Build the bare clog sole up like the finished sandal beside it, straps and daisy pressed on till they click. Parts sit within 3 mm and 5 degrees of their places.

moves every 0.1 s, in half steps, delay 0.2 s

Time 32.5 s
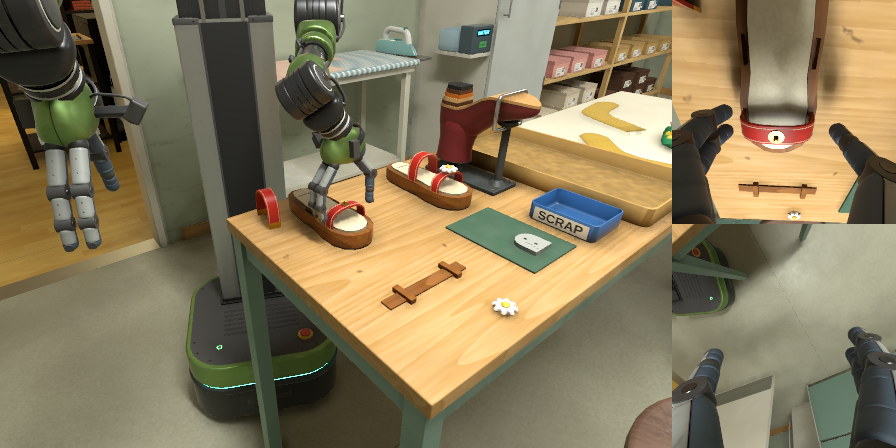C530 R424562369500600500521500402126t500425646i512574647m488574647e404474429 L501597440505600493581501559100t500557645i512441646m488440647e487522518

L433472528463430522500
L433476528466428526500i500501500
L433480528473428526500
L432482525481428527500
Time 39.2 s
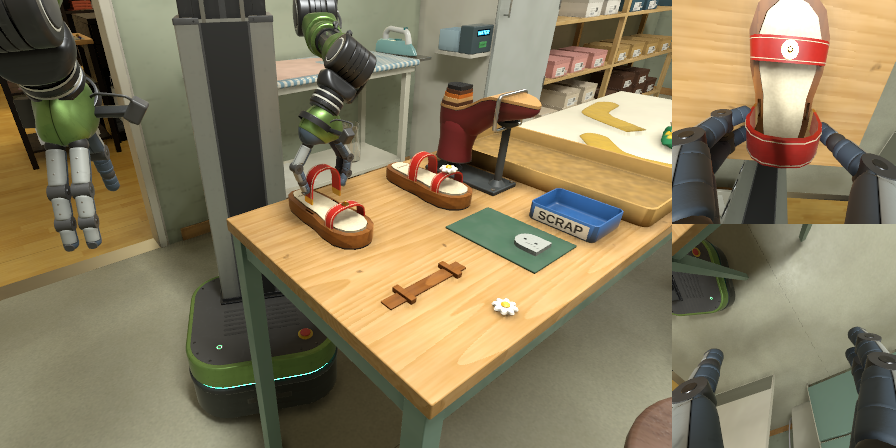C530 R424561369500600500521500402126t500425646i512574647m488574647e404474429 L490592452500600500420500440065t500540645i512458646m488458647e484522546

L499502502
L499510502
L499522504500498500500
L499534504
L499538504
L499528502
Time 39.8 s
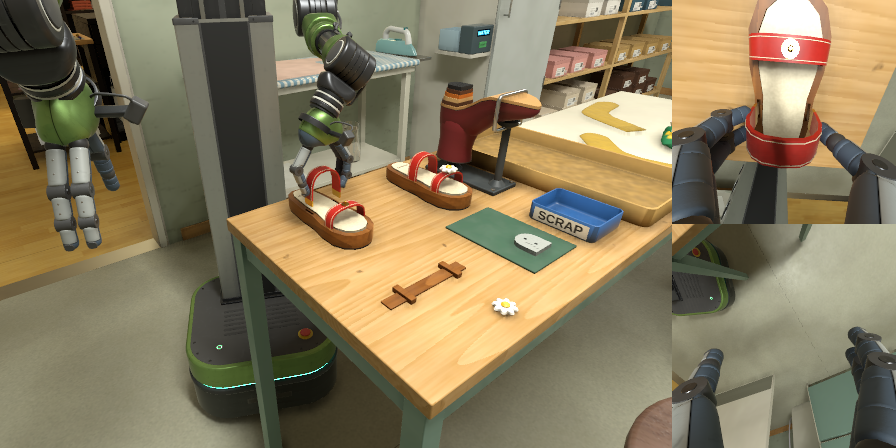C530 R424561369500600500521500402126t500425646i512574647m488574647e404474429 L490594452500600500420500440065t500540645i512458646m488458647e484522546

L499516502
hold
hold
hold
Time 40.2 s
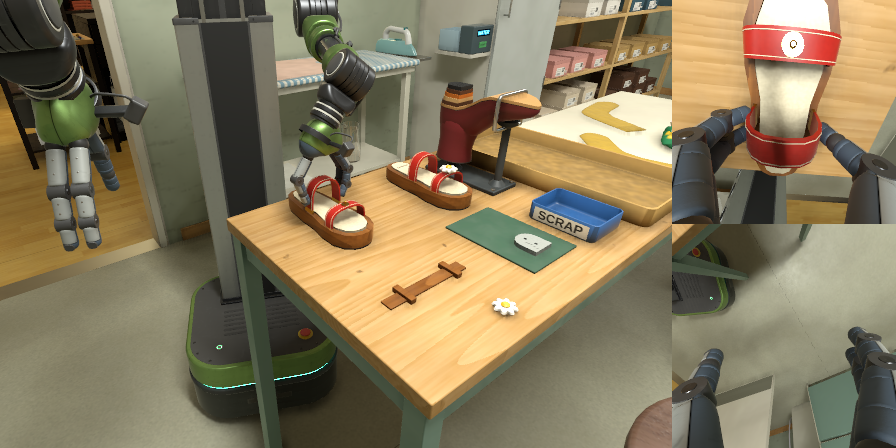C530 R424561369500600500521500402126t500425646i512574647m488574647e404474429 L489599452500600500421500439065t500540645i512458646m488458647e485522545

L499508502t500468491i500528494m500528494
L499516502t500464490i500531493m500531493
L499522502t500463489i500532493m500532493
L499524502
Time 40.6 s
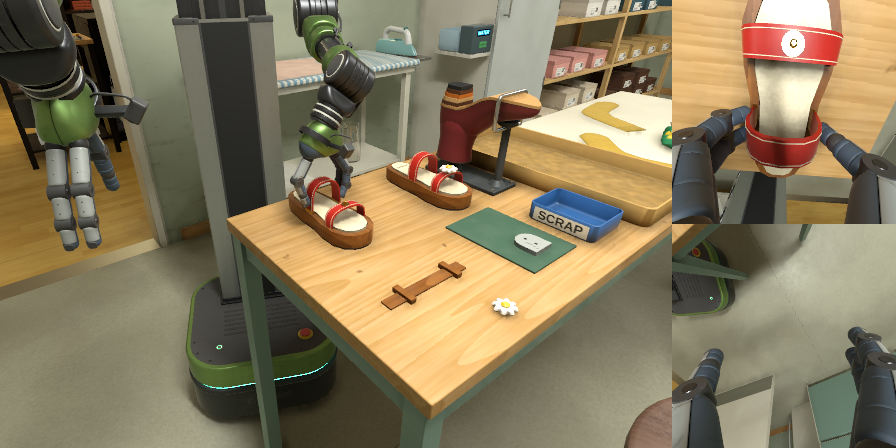C530 R424561369500600500521500402126t500425646i512574647m488574647e404474429 L489600452500600500421500439065t500540645i512459646m488459647e485522545

L501528503
L501534503
L501534503
L501530503
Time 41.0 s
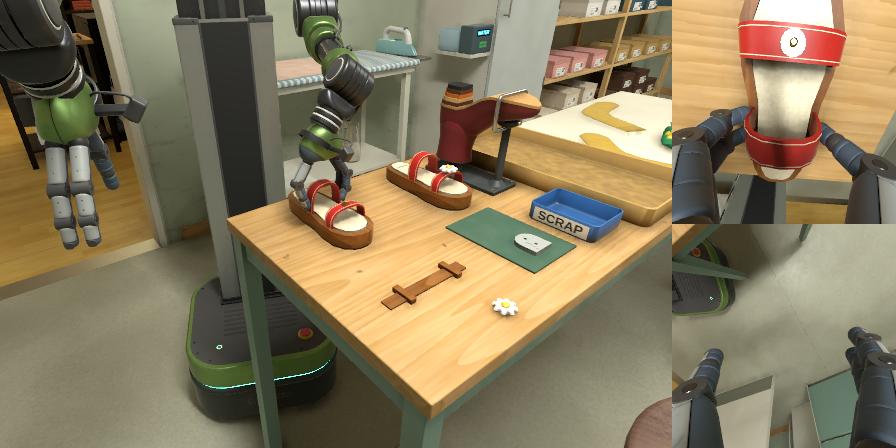C530 R424561370500600500521500402126t500425646i512574647m488574647e404474429 L489601452500600500421500439064t500540644i512458646m488458646e485522544

L501516503
L501504503
L501496503
L501490503
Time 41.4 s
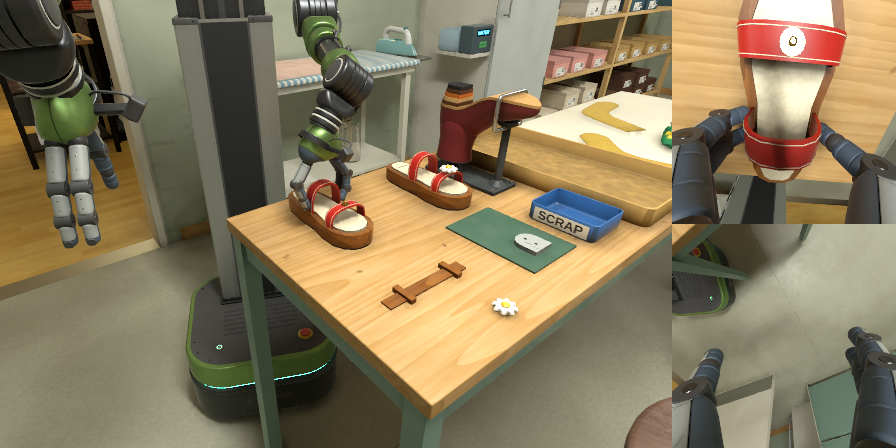C530 R423561370500600500521500402126t500425646i512574647m488574647e404473429 L489601452501600500421500439064t500539644i512458646m488458646e485522544

hold
hold
hold
L499494504
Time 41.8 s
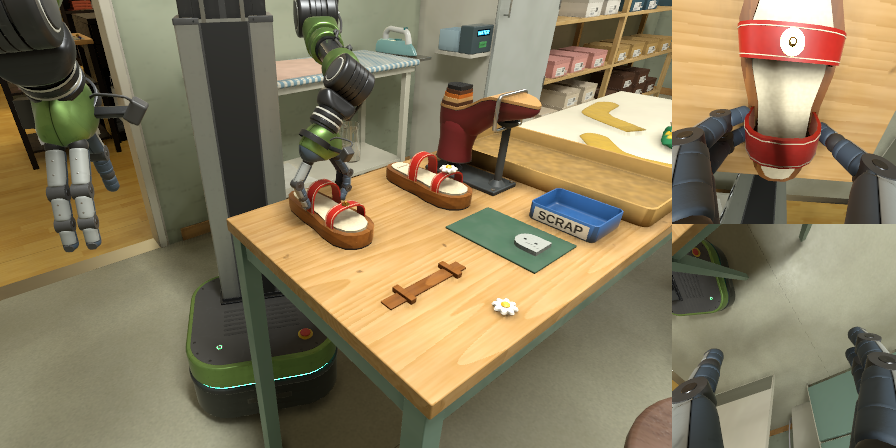C530 R424562369500600500521500402126t500425646i512574647m488574647e404474429 L490601452500600500421500439064t500539644i512458646m488458646e485523545

hold
hold
hold
L499502502t500472493i500524496m500524496
L499504502t500490499i500508500m500508500
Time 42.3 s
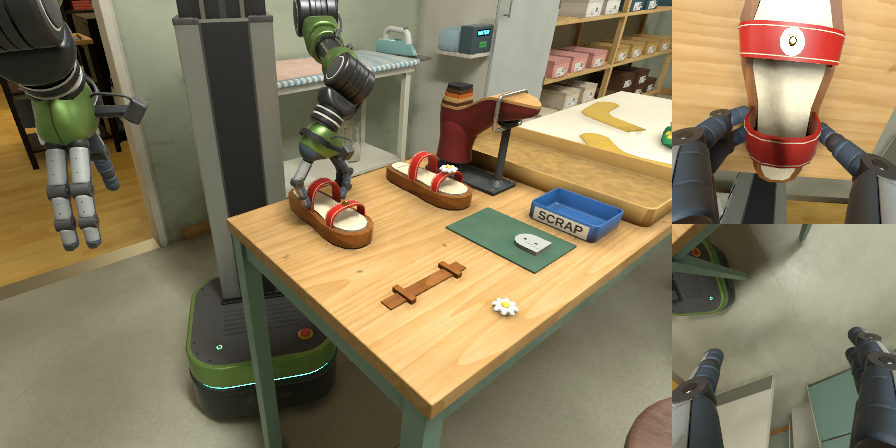C530 R424561369500600500521500402126t500425646i512574647m488574647e404474429 L489600452500600500421500439064t500539644i512458646m488458646e485522545

L499502502t500501500i500499500m500499500
L499494502t500502500i500498500m500498500
L502472501t500503500i500497500m500497500
L503446497t500503500i500496500m500496500
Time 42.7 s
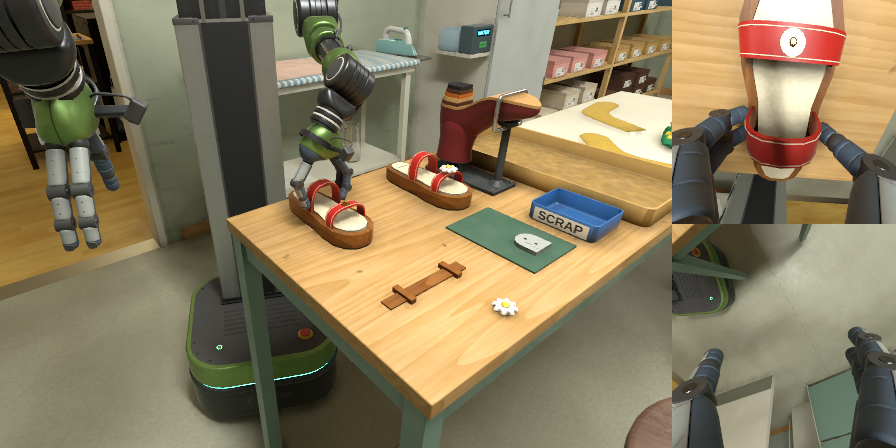C530 R424561369500600500521500402126t500425646i512574647m488574647e404474429 L489601452500600500421500439068t500541644i512456646m488456646e485522545

L516414487500494500500t500508500i500494500m500494500
L531392471500488500500t500507501i500497500m500497500
L552386449500480500500
L567394432500474500500t500501501
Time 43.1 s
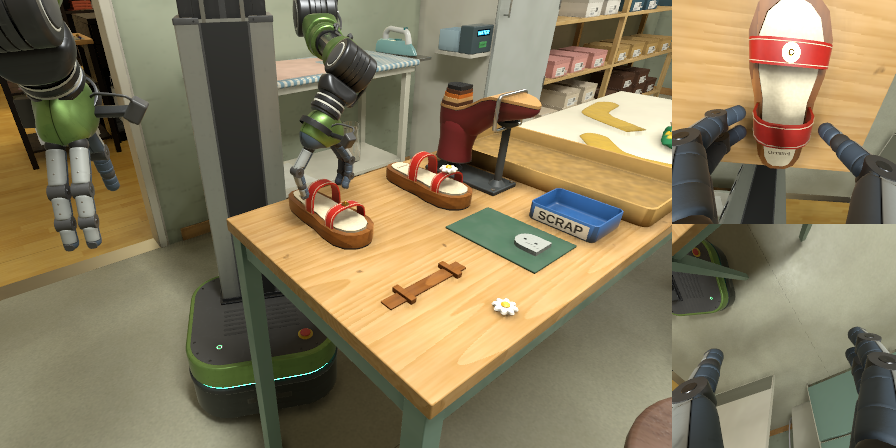C530 R424561369500600500521500402126t500425646i512574647m488574647e404474429 L491592451500600500421500438078t500547645i512452646m488452647e484522546

L584408417502468501500
L591420409502464501500
L595426404500464500500
L598430403501462498500
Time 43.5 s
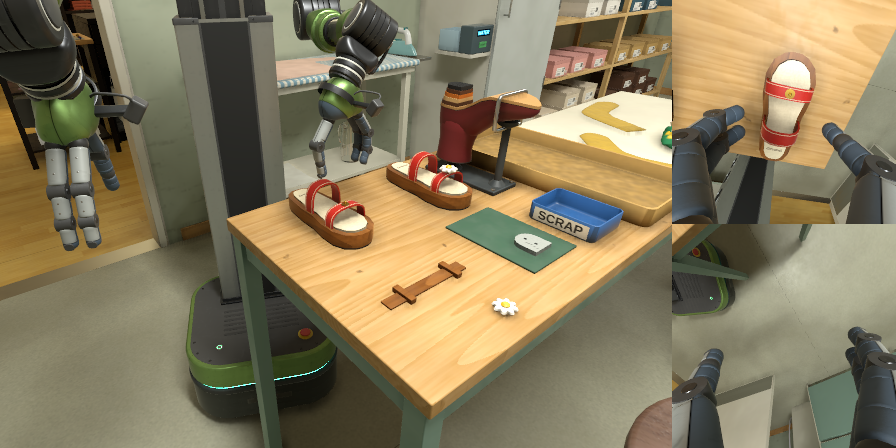C530 R424561369500600500521500402126t500425646i512574647m488574647e404474429 L501576440500600500431500428081t500550646i512451646m488451646e486523538

L597430405501462498500
L597430405501462498500
L595430404498462499500
L596430402498464499500
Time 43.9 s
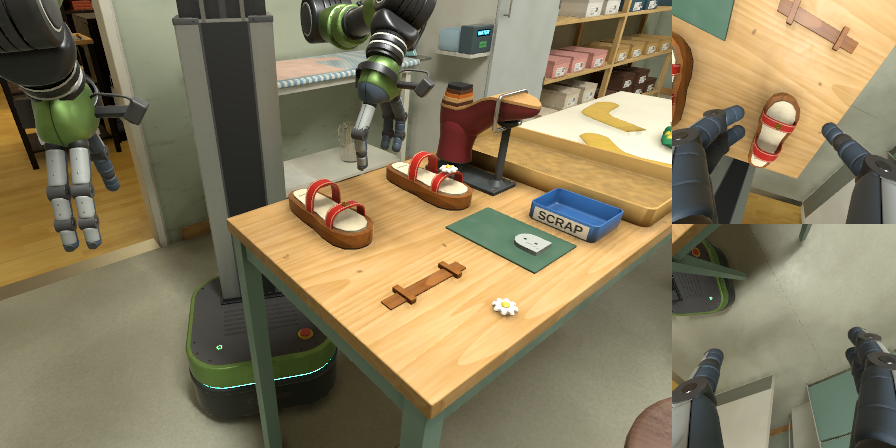C530 R424562369500600500521500402126t500425646i512574647m488574647e404474429 L516565425500600501447500415081t500549646i512451646m488451646e492523521

L596430402498464499500
L598430403499462497500
L596430402501462498500
L597428405501462498500
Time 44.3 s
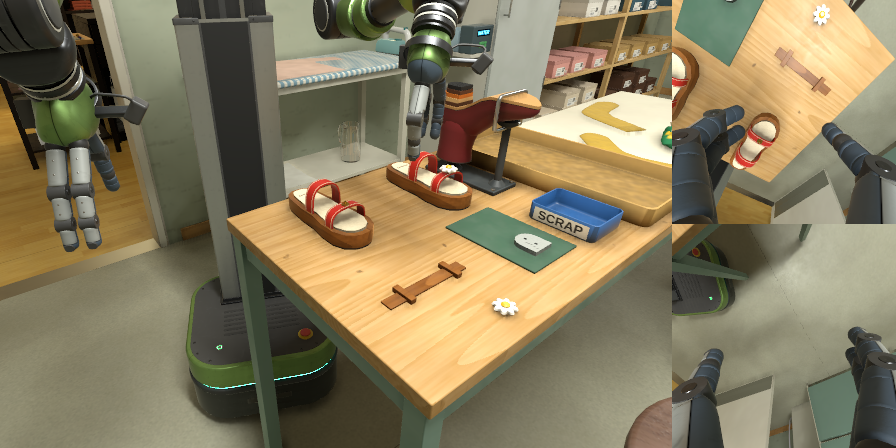C530 R424562369500600500521500402126t500425646i512574647m488574647e404474429 L532555409499600500465500406081t500549646i512451646m488451646e500519505

L595428404498464499500
L593430405498464499500
L585436413498466499500
L577442423499470497500
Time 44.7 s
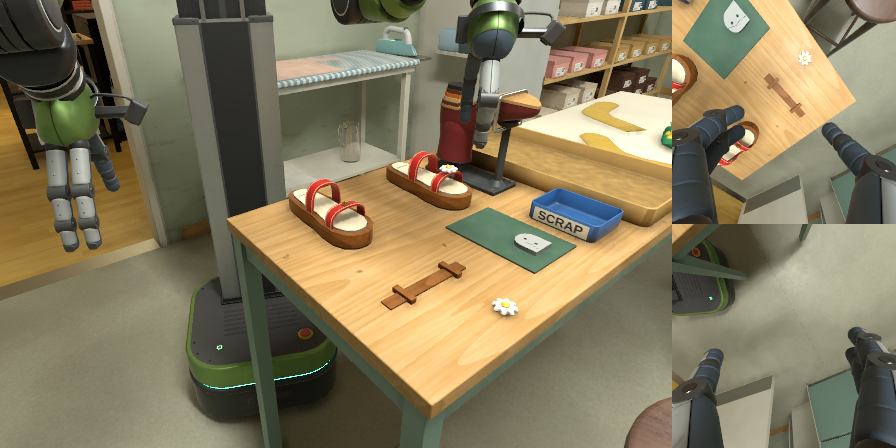C530 R424562369500600500521500402126t500425646i512574647m488574647e404474429 L547544394500600501484501401081t500549646i512451646m488451646e510510488

L562452440499476497500
L545464455499482497500
L527476474
hold
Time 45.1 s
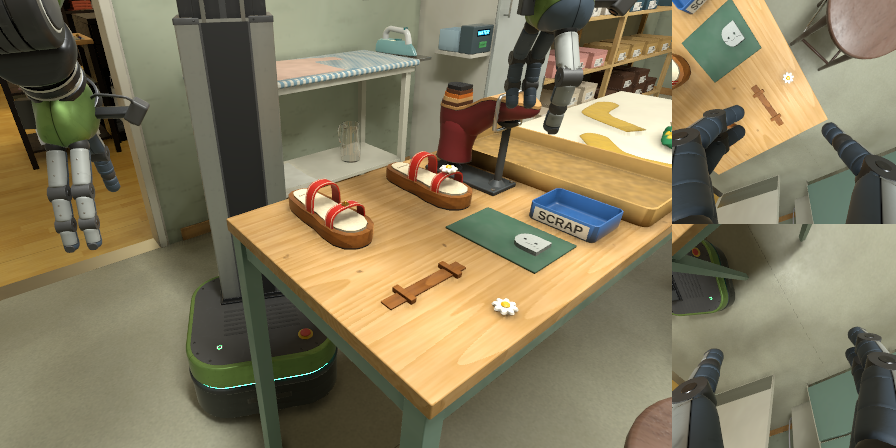C530 R424562369500600500521500402126t500425646i512574647m488574647e404474429 L559536382500600501500501400081t500549646i512451646m488451646e518499475

hold
hold
hold
hold
hold
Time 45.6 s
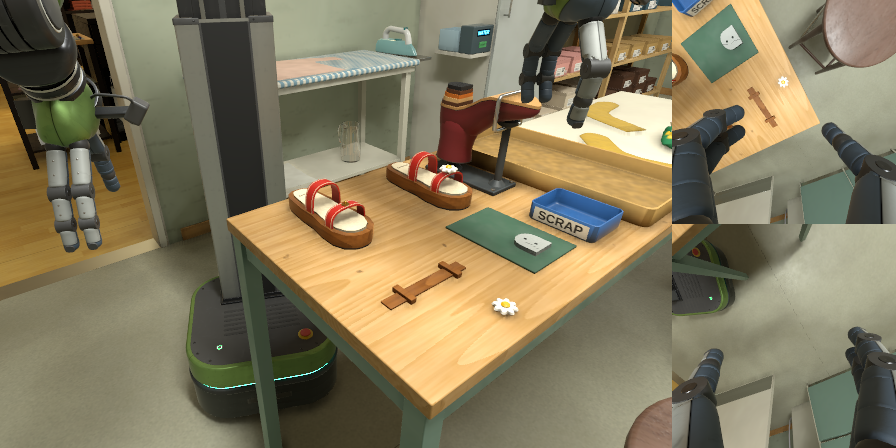C530 R424562369500600500521500402126t500425646i512574647m488574647e404474429 L562534379500600500504500400081t500549646i512451646m488451646e520495472

L495498502
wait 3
L497498503
R497502507e501498496 L497504503
R497512507e501508496 L497512503e501510496
R497524507e501522496 L499526504e501524496
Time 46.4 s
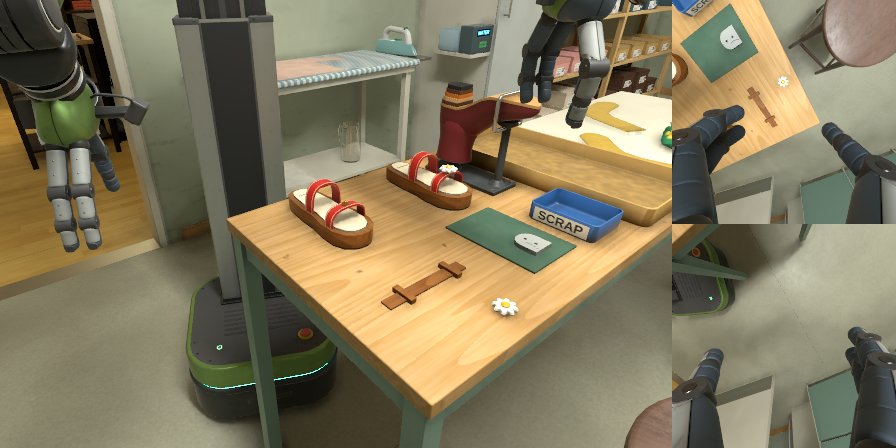C530 R424562369500600500521500402126t500425646i512574647m488574647e404474429 L561534379500600500504500400081t500549646i512451646m488451646e520495472

R497538507e501536496 L499540504e502536494
R497550507e502532490 L499554504e501546496
R497564507e504524484 L497566501e501552496
R495564507e503530486 L497566501e501556496
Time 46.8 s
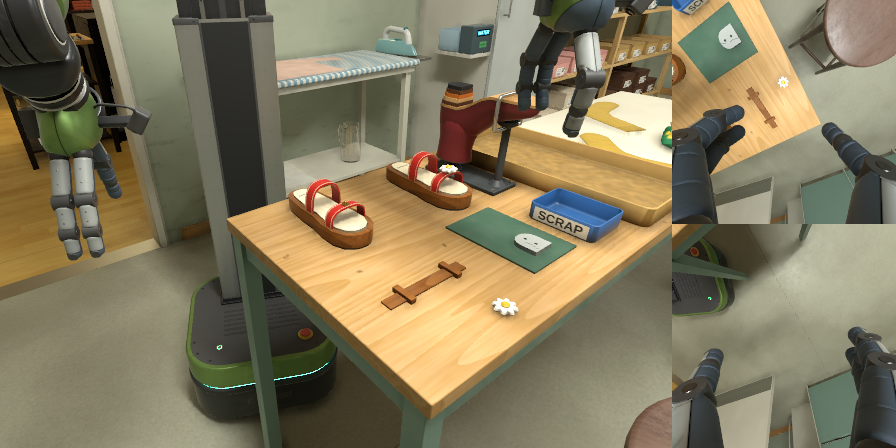C530 R424565369500600500521500402126t500425646i512574647m488574647e404478429 L561538379500600500503500400081t500549646i512451646m488451646e520498472

R495564507e502542490 L497566501e501558496
R495562507e501556496 L499562504e501558496
R497560507e500562500 L499560504e501558496
R497558507e500564500 L499560504e501558496
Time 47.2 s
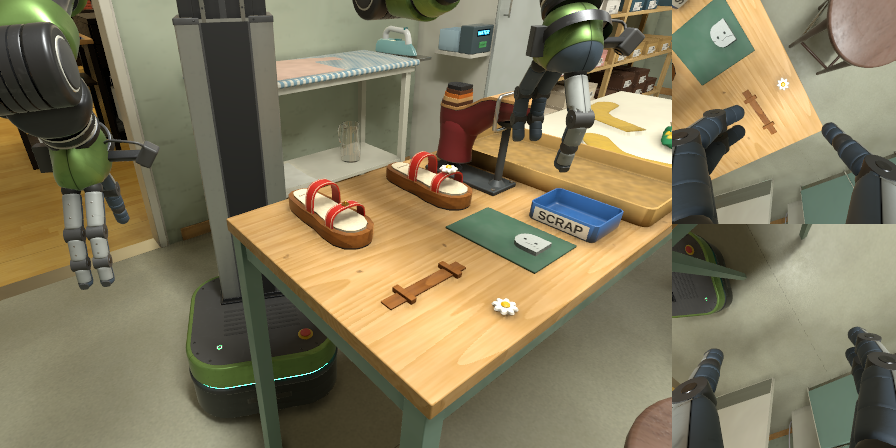C530 R424576369500600500521500402126t500425646i512574647m488574647e405483427 L561548379500600500504500400081t500549646i512451646m488451646e520508472

R497560507e500564500 L497562503e501558496
R497560507e500562500 L497562501e501558496
R498558506e500562500 L497562501e501558496
R498560506e500562500 L497562501e501558496
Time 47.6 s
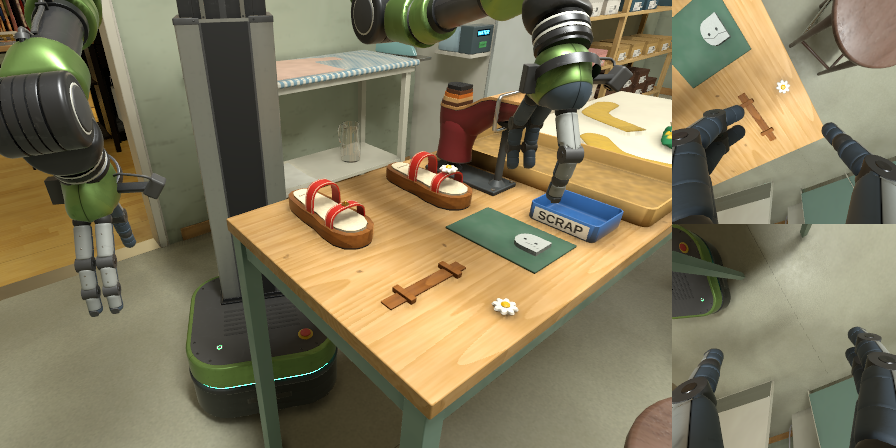C530 R424585369500600500521500402126t500425646i512574647m488574647e405493427 L561557379500600500503500400081t500549646i512451646m488451646e520518472

R498558506e499564502 L499560502e501558496
R497558507e499564502 L499560504e501558496
R497560507e499564502 L499560504e501558496
R497560507e500564500 L499560504e501558496
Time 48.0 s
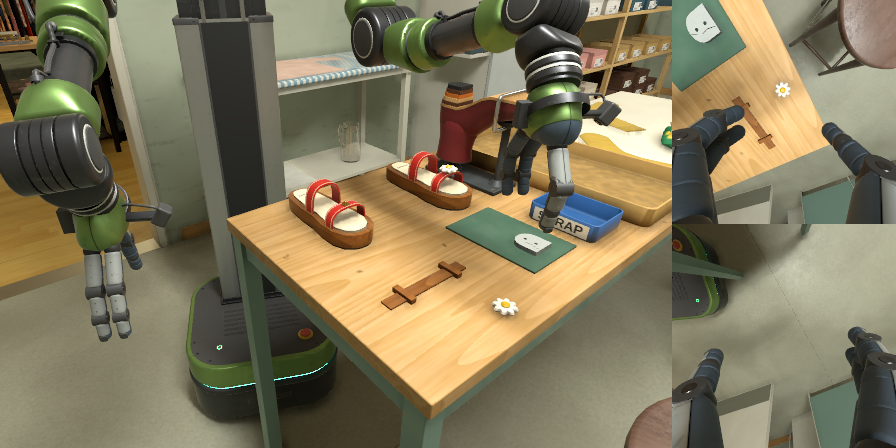C530 R424596369500600500521500402126t500425646i512574647m488574647e405503427 L561568379500600500504500400081t500549646i512451646m488451646e520528472

R495560507e500564500 L497562501e501558496
R496556505e499566502 L497558501e501558496
R496550505e497578507 L497552501e502556494
R497540507e496580511 L497542501e502548494
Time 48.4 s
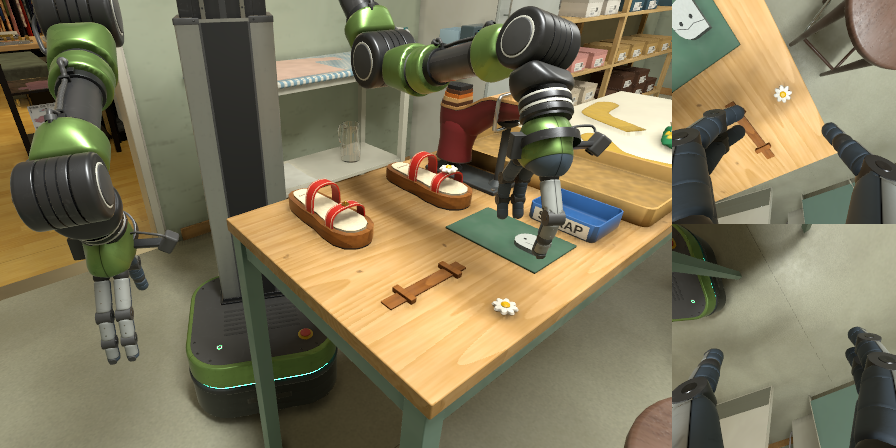C530 R424605369500600500521500402126t500425646i512574647m488574647e405513427 L561577379500600500504500400081t500549646i512451646m488451646e520538472

R497528507e496560509 L499528504e502534494
Re498532506
hold
hold
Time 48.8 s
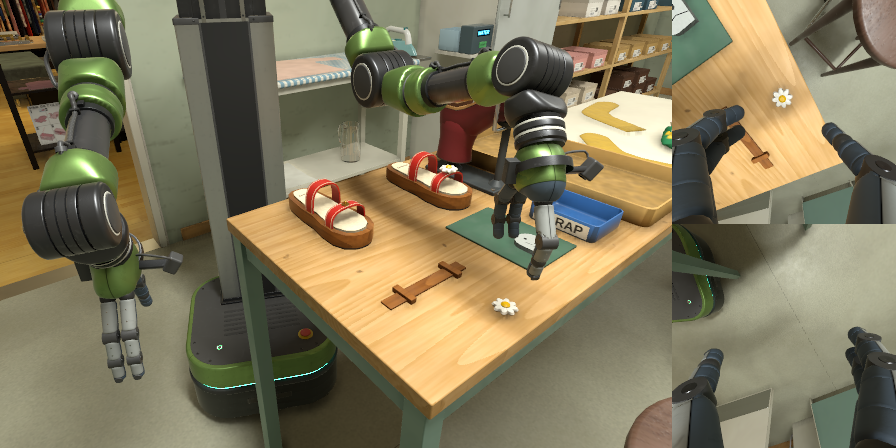C530 R424613369500600500521500402126t500425646i512574647m488574647e404525429 L561586379500600500503500400081t500549646i512451646m488451646e520546472

L497500501
hold
hold
hold
R497496507 L499508504500504500500t500495500i500506500m500506500
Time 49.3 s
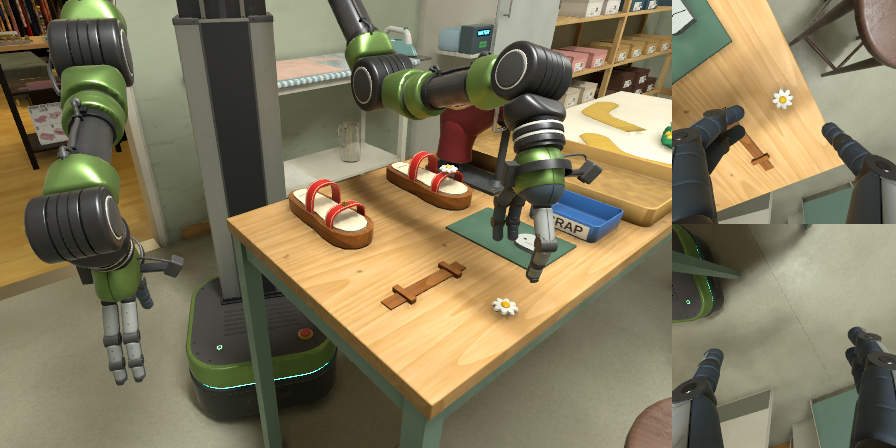C530 R424614369500600500521500402126t500425646i512574647m488574647e404527429 L561586379500600500504500400081t500549646i512451646m488451646e520547472

L498520506500508500500t500488500i500512500m500512500
L500538506500512500500i500512500m500512500
L498554506499514502500t500488500i500512500m500512500
L498564506500512500500t500496499i500504500m500504500
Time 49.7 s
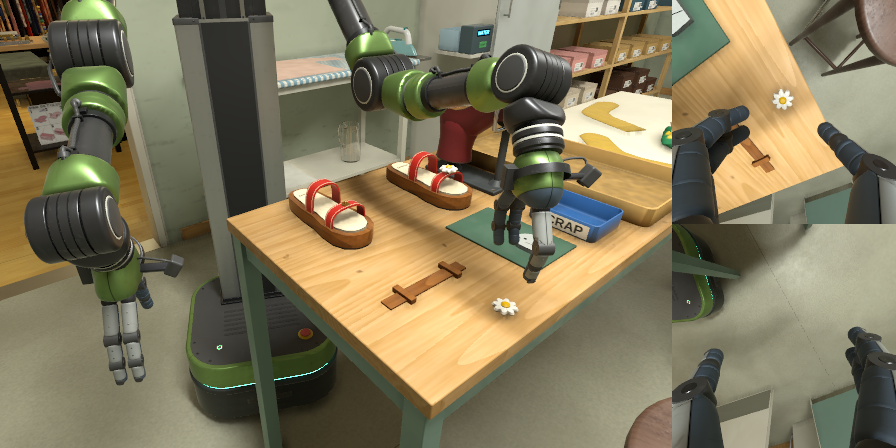C530 R424614369500600500521500402126t500425646i512574647m488574647e404527429 L561588380500600500501500400067t500542646i512458646m488458647e520548472

L498570506502510501500t500484496i500513498m500513498
L499568504t500497500i500502500m500502500
L499564504t500485497i500512498m500512498
L497558501t500505502i500498501m500498501
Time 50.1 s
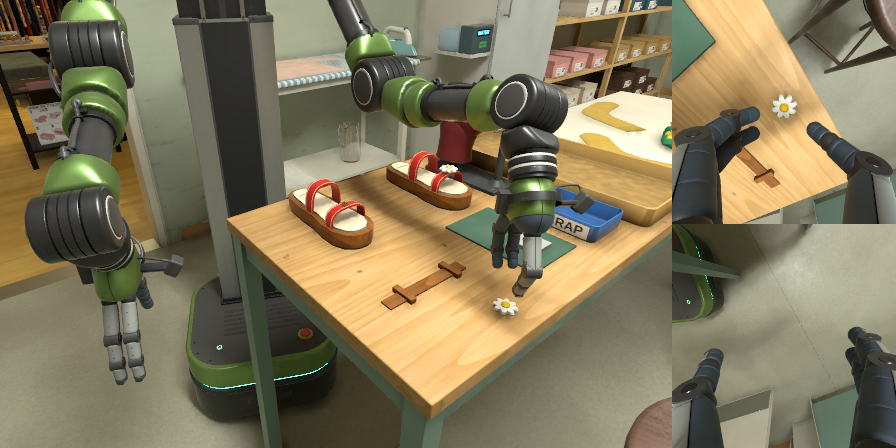C530 R424614369500600500521500402126t500425646i512574647m488574647e404527430 L561598380500600501495501400043t500529644i512470646m488470646e520548473

L497550503
L497540501
L499530502
L499518502t500501500
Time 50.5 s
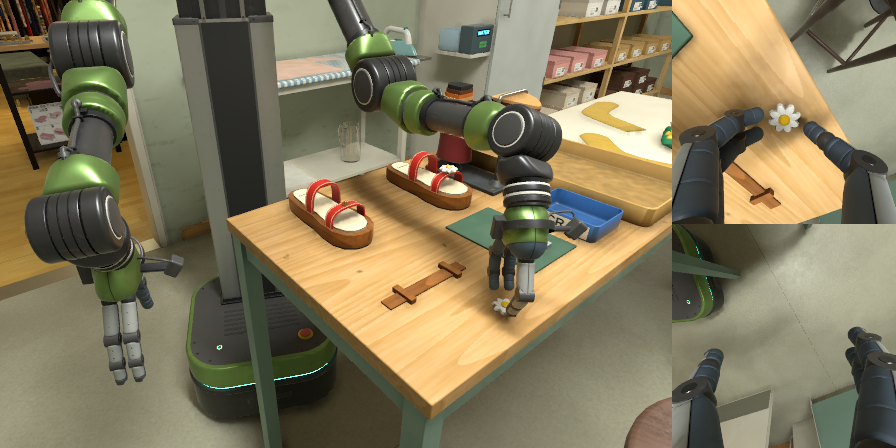C530 R424614369500600500521500402126t500425646i512574647m488574647e404527430 L561608380500600501494501400044t500531645i512470646m488470646e520548473

hold
hold
hold
hold
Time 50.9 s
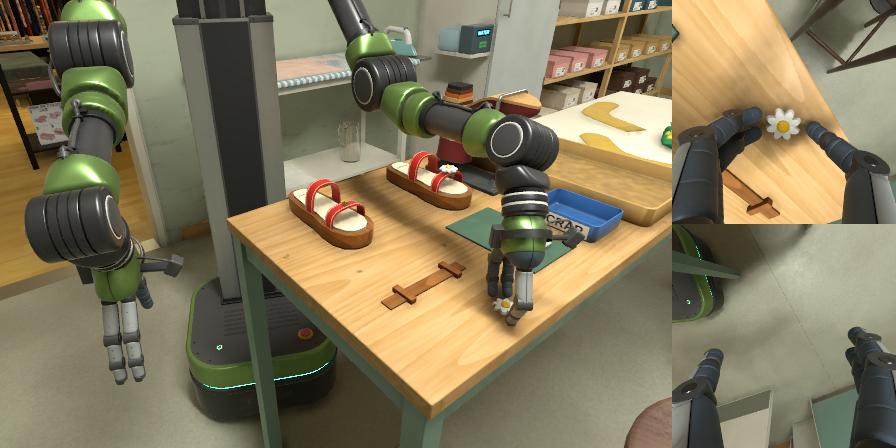C530 R424614369500600500521500402126t500425646i512574647m488574647e404527430 L561610380500600501494501400046t500532645i512469647m488469647e520548473

Lt500495500i500505500m500505500
hold
Li500505500m500505500
Lt500495500i500505500m500505500
Lt500495500i500505500m500505500
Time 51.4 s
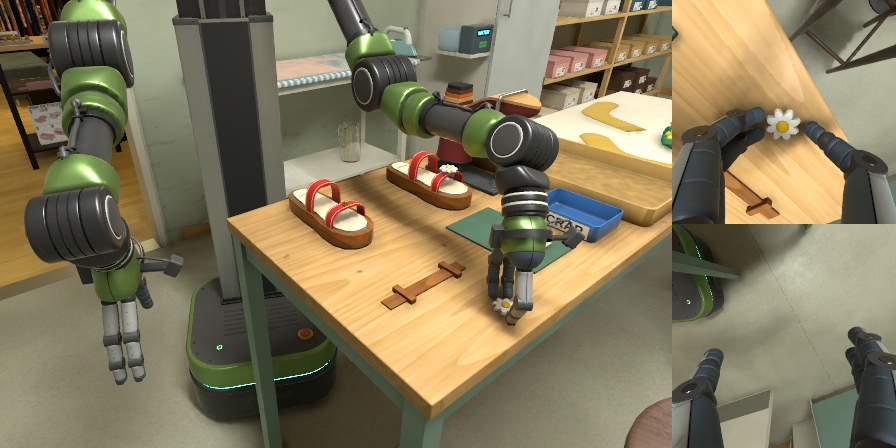C530 R424614369500600500521500402126t500425646i512574647m488574647e404527430 L561610380500600501494501400040t500530645i512473647m488473647e520548473

Lt500495500i500505500m500505500
Lt500495500i500505500m500505500
Lt500499500i500502500m500502500
Lt500495499i500503499m500503499
Lt500491497i500506498m500506498
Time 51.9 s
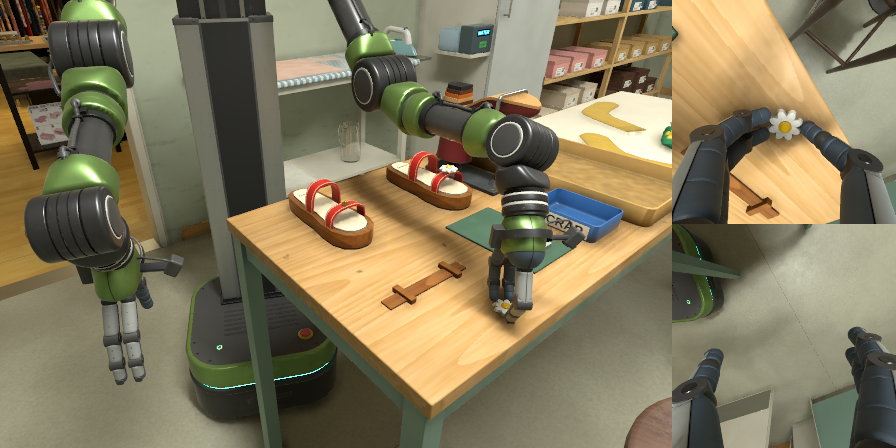C530 R424614369500600500521500402126t500425646i512574647m488574647e404527430 L561610380500600501494501400031t500527646i512478647m488478647e520548473

Lt500487496i500508497m500508497
hold
L496490505t500488497i500509498m500509498
L495470507
L483444517500504500500
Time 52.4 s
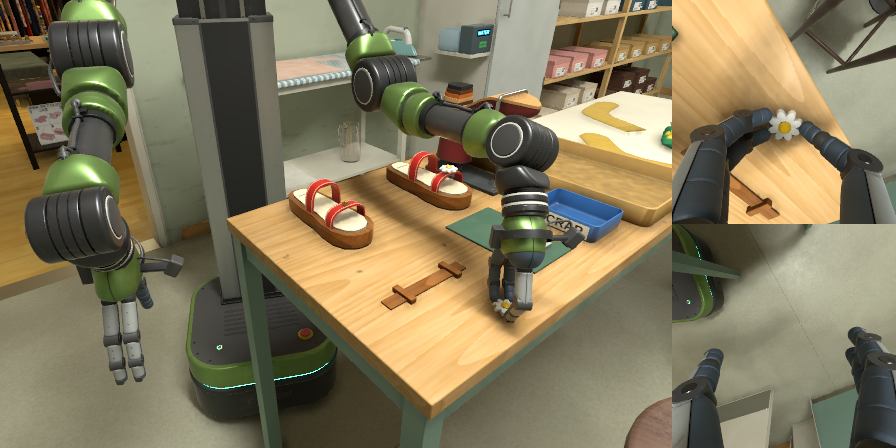C530 R424614369500600500521500402126t500425646i512574647m488574647e404527430 L561610380500600501494501400029t500525645i512479646m488479646e520548473

L465420536500508500500
L441414558500512500500
L420424578500516500500
L404440591500520500500
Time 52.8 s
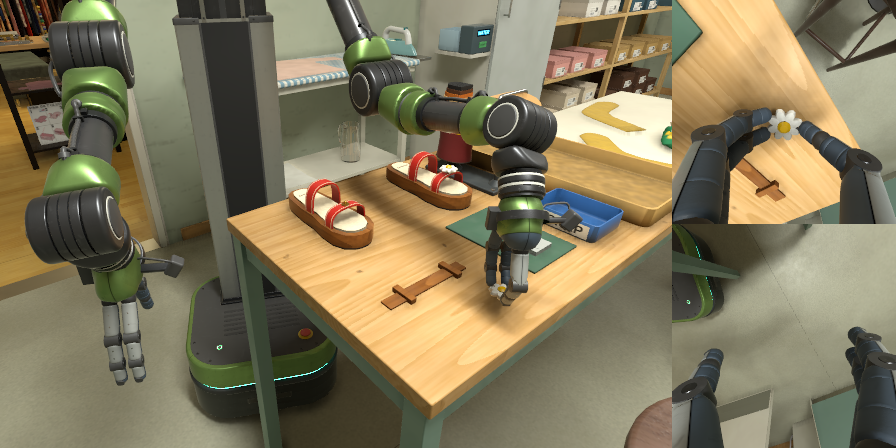C530 R424614369500600500521500402126t500425646i512574647m488574647e404527430 L558602383500600501492501400028t500524645i512479647m488479647e519551475

L398454597500522500500
L394462600499524502500
L394464602501524503500
L391466603501524503500
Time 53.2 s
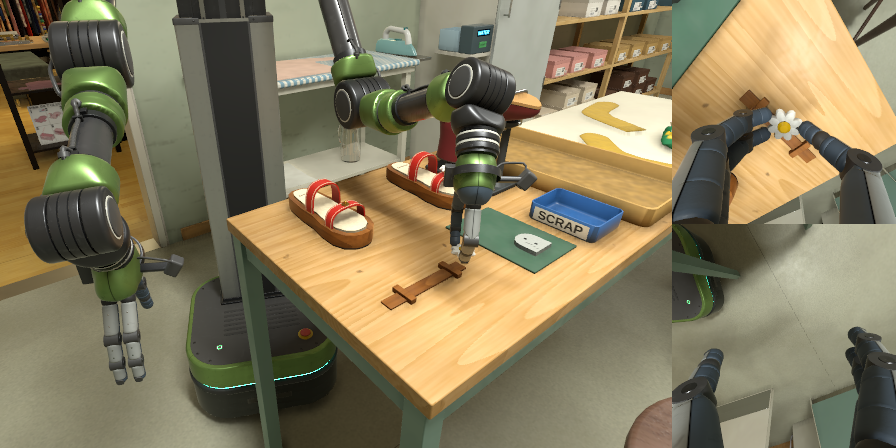C530 R424614369500600500521500402126t500425646i512574647m488574647e404527430 L544593396501600500482500402028t500524645i512479647m488479647e511561486

L393466604502524501500
L394466602502522501500
L394466602502522501500
L394466602501522503500
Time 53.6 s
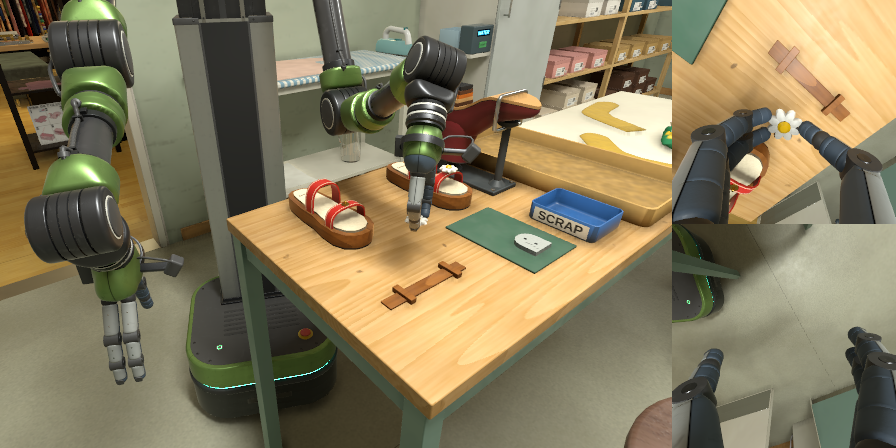C530 R424614369500600500521500402126t500425646i512574647m488574647e404527429 L528588412500600500469500405028t500524645i512479647m488479647e503569499

L394470602501524503500
L398480596502522501500
L409494585502520501500
L429512567502516501500
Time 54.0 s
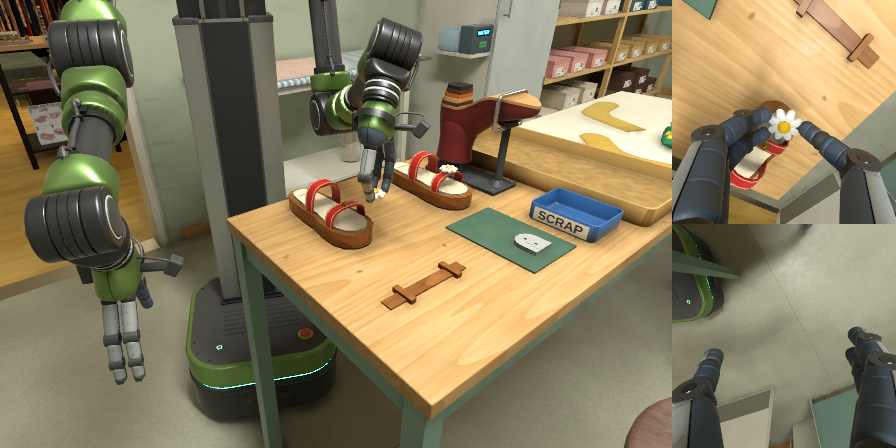C530 R424614369500600500521500402126t500425646i512574647m488574647e404527429 L512583427500600499458500409028t500524645i512479647m488479647e495573511

L455526545
L478528524499506502500
L489520511
hold
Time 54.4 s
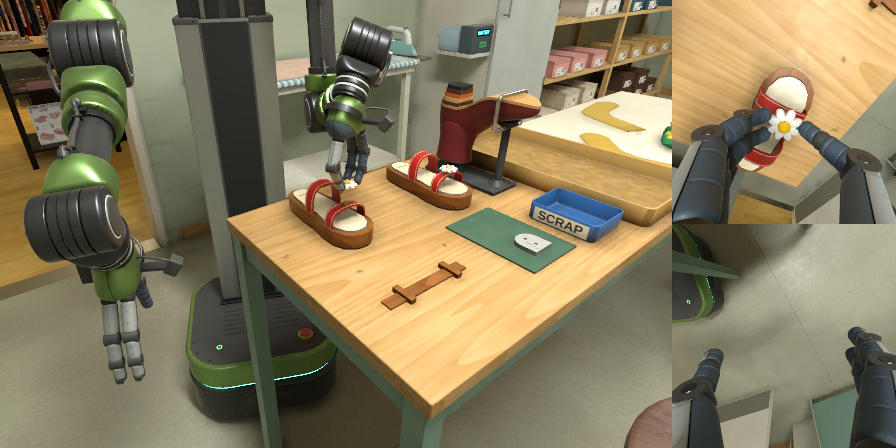C530 R424614369500600500521500402126t500425646i512574647m488574647e404527429 L501585437500600500451500413028t500524645i512479647m488479647e491575522

Lt500490497i500510496m500510496
hold
L499500502
hold
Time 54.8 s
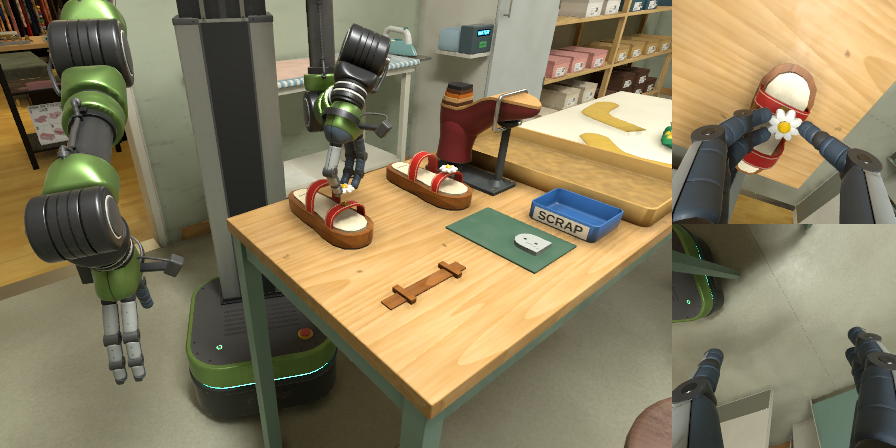C530 R424614369500600500521500402126t500425646i512574647m488574647e404527429 L500586438500600500450499413028t500524645i512479646m488479647e490576524

hold
hold
L502500501
hold
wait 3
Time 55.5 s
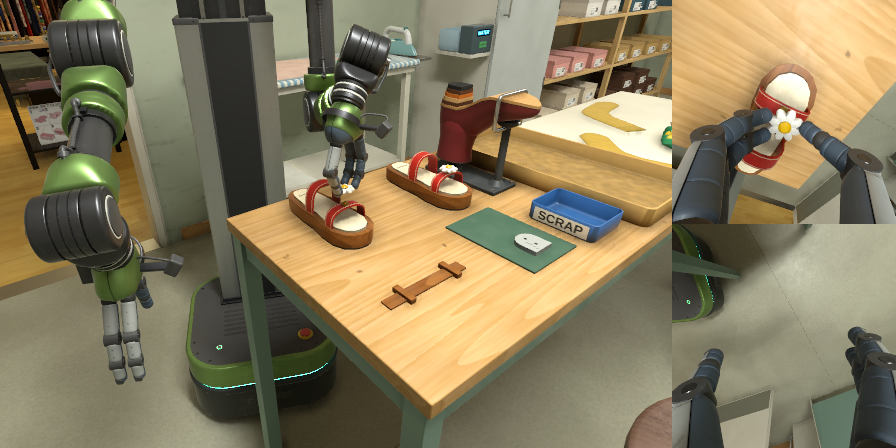C530 R424614369500600500521500402126t500425646i512574647m488574647e404527429 L501587437499600500450499413028t500525645i512479646m488480646e490576524

L500512504501498498500
L500524504
L500536504
L500538504500498500500
L501528503
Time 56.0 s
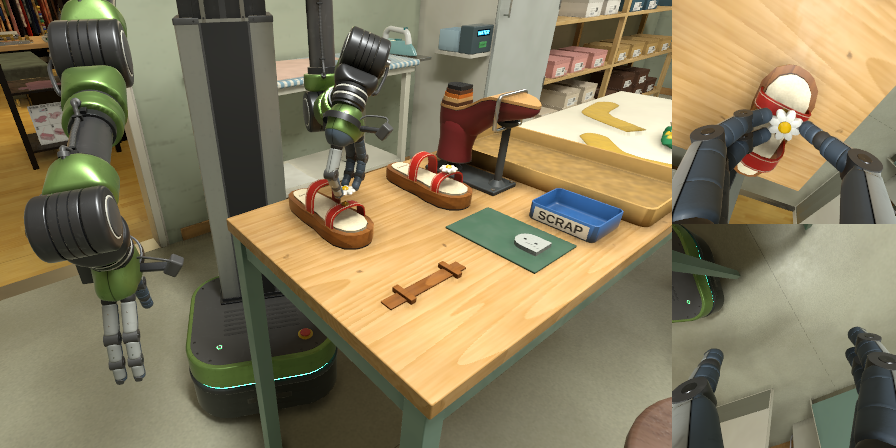C530 R424614369500600500521500402126t500425646i512574647m488574647e404527429 L501588438500600500451500413028t500525645i512479646m488480646e489576525

hold
L499506502
hold
hold
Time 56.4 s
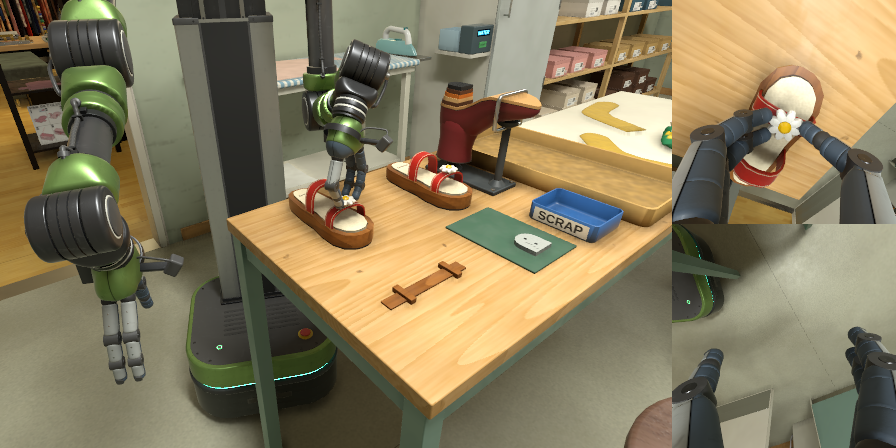C530 R424614369500600500521500402126t500425646i512574647m488574647e404527429 L501593438500600500451500413028t500525645i512480646m488480646e489576528

L499508502t500486496i500511497m500511497
L499512502t500477491i500518494m500518494
L499518502t500472488i500522492m500522492
L501522503
L501526503
